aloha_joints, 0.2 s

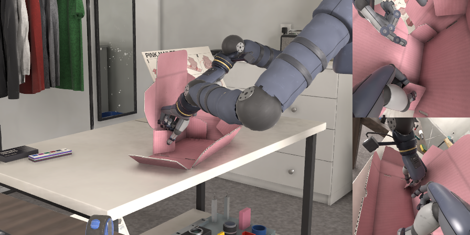R joints 44 27 -55 104 51 -68 0, 503 -17 112, 3 1 -100, 53 85 2, 52, tips 15 1 124, 15 92 126, 6 43 75, -10 40 66, -21 39 59. L joints 33 37 -55 98 32 -39 -7, 573 107 39, 40 5 -92, -55 81 -19, 0, tips 15 -44 121, 16 -55 124, 6 -46 63, -10 -43 56, -22 -41 51. Torso joints 719. Base. Camera -45 1423 413, 40 -89 -21, -91 -41 0
[0.576, 0.637, -0.956, 1.704, 0.562, -0.688, -0.127, 0.00, 0.015, -0.044, 0.121, 0.016, -0.055, 0.124, 0.006, -0.046, 0.063, -0.010, -0.043, 0.056, -0.022, -0.041, 0.051, 0.760, 0.477, -0.956, 1.816, 0.884, -1.185, -0.006, 0.54, 0.015, 0.001, 0.124, 0.015, 0.092, 0.126, 0.006, 0.043, 0.075, -0.010, 0.040, 0.066, -0.021, 0.039, 0.059, 0.719, 0.000, 0.000, 0.000]

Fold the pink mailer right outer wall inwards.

[0.574, 0.624, -0.978, 1.647, 0.586, -0.665, -0.151, 0.00, 0.019, -0.069, 0.107, 0.023, -0.024, 0.107, 0.006, -0.044, 0.063, -0.010, -0.043, 0.056, -0.022, -0.041, 0.051, 0.706, 0.524, -0.920, 1.934, 0.762, -1.221, 0.188, 0.55, 0.015, 0.001, 0.124, 0.015, 0.093, 0.126, 0.006, 0.043, 0.075, -0.010, 0.040, 0.066, -0.021, 0.039, 0.059, 0.718, 0.000, 0.000, 0.000]
